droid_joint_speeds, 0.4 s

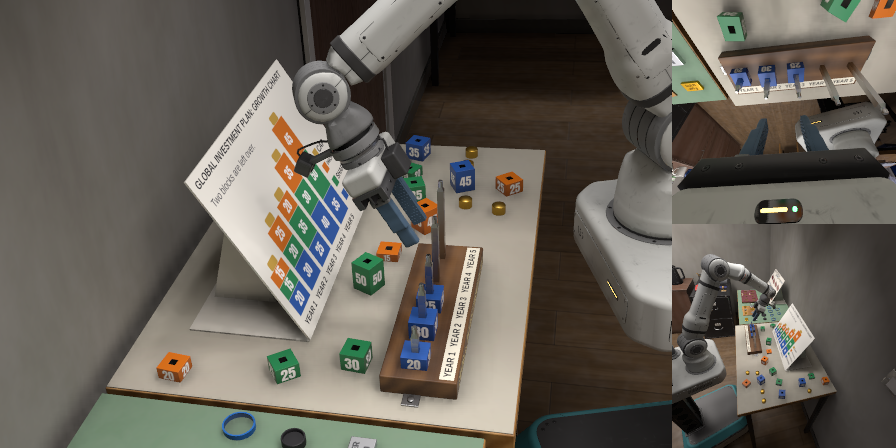R joints -11 25 101 15 80 24, 469 139 189, -47 16 -87, -32 -95 -1, 46. Torso joints 454. Base. Camera 594 1162 861, -2 -84 -54, -99 8 -8

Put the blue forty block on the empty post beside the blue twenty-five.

[0.49, -0.10, -0.15, -0.21, 0.31, -0.32, 0.58, 0.000, 0.000, 0.000, 0.000]
